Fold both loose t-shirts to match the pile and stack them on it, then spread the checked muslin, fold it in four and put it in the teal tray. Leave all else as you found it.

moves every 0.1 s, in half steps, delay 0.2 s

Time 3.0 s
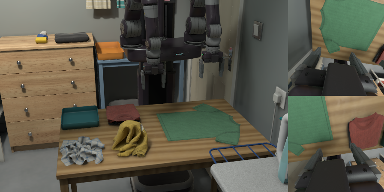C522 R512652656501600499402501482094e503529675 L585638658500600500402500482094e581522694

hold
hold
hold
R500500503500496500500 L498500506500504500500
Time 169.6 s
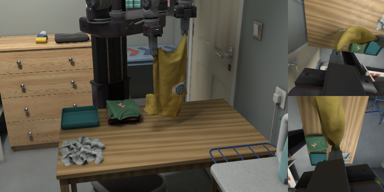C522 R512597620507600496544493411003e484477640 L547581644500600500401500483004e530477692

R494482482503470505500 L480506515499506502500
R497488485502470504500 L480506515499504502500
R497490487500470503500 L480506515500504500500
R502492488500472500500 L480506515500502500500
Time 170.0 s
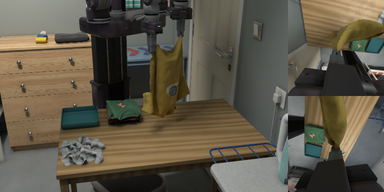C522 R510593615501600500565499424003e481476638 L543583647500600500401500488004e529477693

R505494491500472500500 L480504512500498500500
R508494491500472500500 L480504512
R509494489498472499500 L478504513500498500500
R509496492500472500500 L478504513500496500500
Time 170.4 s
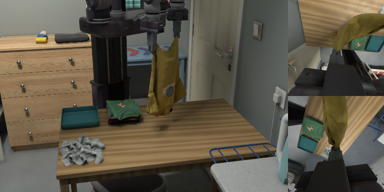C522 R510591612500600500580501440003e481476637 L539585649500600500401500489004e527476694

R511496493500472500500 L477504512
R514496493500472500500 L478504510500498500500
R516494493500470500500 L478504510
R518494494501472498500 L477504512500498500500
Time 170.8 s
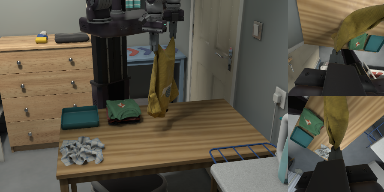C522 R513591610500600500591500459003e481477636 L534586651500600500401500486004e525476695

R519496495500474497500 L475504511
R519498495498474499500 L477502509499496502500
R521496497500474500500 L477502509
R523496498500476500500 L479502509502498501500
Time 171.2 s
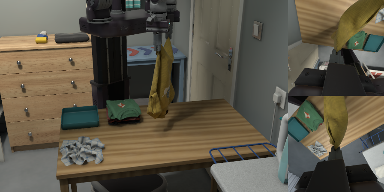C522 R517590608500600500598500480003e483478636 L529588653500600500401500485004e523476696

R523498498500478500500 L479502509
R521498497500480500500 L481502507500498500500
R520498498500480497500 L482500506
R518498500500482497500 L482500506
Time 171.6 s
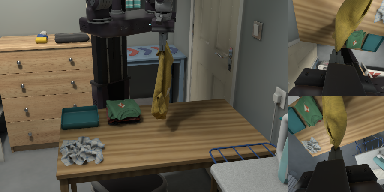C522 R522590607499600500600501498003e486480635 L524588655500600501401500483004e521476696

R517496501500486500500 L485500506500498500500
R514498502500488500500 L488500505
R513498500500488500500 L491500505
R510498501500492500500 L492500504
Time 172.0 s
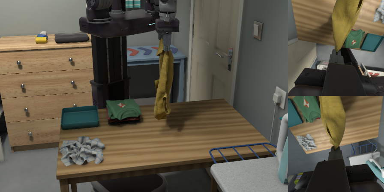C522 R526589606500600500599500512003e488482635 L521589656500600500402500482004e519476697

R507498501500494500500 L492500504
hold
hold
hold
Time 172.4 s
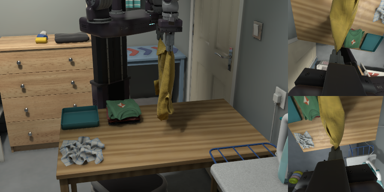C522 R529589606500600500598500519003e489483635 L519589656500600500402500481004e518476697

hold
hold
hold
hold
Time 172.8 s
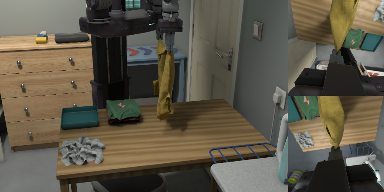C522 R529589606500600500598500519003e489483635 L519589656500600500402500481004e518476697

hold
hold
hold
hold
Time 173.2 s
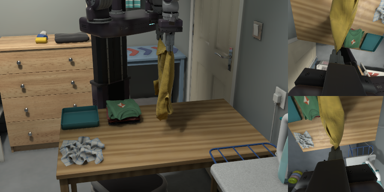C522 R529589606500600500598500519003e490483635 L519589656500600500402500481004e518476697

hold
hold
hold
hold
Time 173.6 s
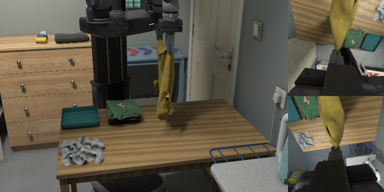C522 R529589606500600500598500519003e490483635 L519589656500600500402500481004e518476697

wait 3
R498498499 L496498505
R501498496 L496498507497498500500
R502498494 L497500510
R500498494 L498500512500500500500
R500498494498500499500 L497498510
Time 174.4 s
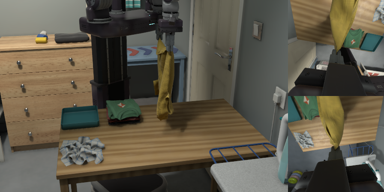C522 R529589605500600500598500519003e490483634 L519589657500600500402500481004e518475697

R500498494 L497498510
R500498494 L498498509
R500498494 L498498509
R500498494 L497498510
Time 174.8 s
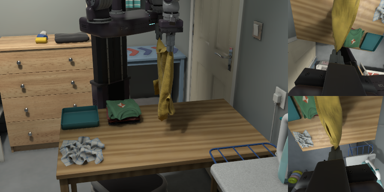C522 R529589603500600500598500519003e490483633 L518589659500600500402500481004e518475699

R501498496 L497500510
hold
hold
hold
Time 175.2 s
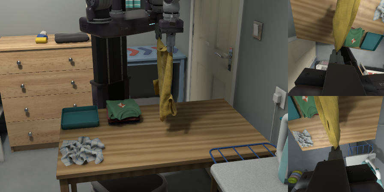C522 R530589602500600500598500519003e490484633 L518589660500600500402500481004e518475700

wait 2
R499498502
R498498499 L499498504
R497498497 L499498507
R498498496 L498498509
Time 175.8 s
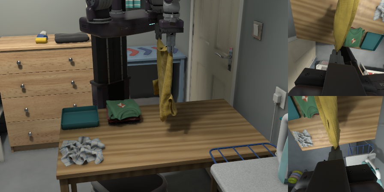C522 R530589601500600500598500519003e490484633 L518589660500600500402500481004e518475700

R500498497500498500500 L496498507
R500498497 L496498507
R500498497 L496498507
hold
